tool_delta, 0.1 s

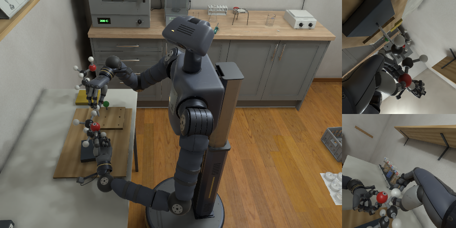R -297 738 898, -13 81 -58, -39 -57 -72, 21, tips 15 27 124, 24 62 125, 6 63 126, -10 43 56, -22 42 51. L -298 841 829, -16 -83 54, 19 -56 -81, 18, tips 15 -31 124, 23 -63 125, 6 -64 125, -10 -40 66, -22 -39 59. Base. Camera 1038, 2 65 76, 100 -4 0

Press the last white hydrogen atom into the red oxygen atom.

R513539506502491497485t501512497i499494498m500495498r500500500l500500500 L500500501500500500499t500500500i500500500m501502500r500500500l500500500
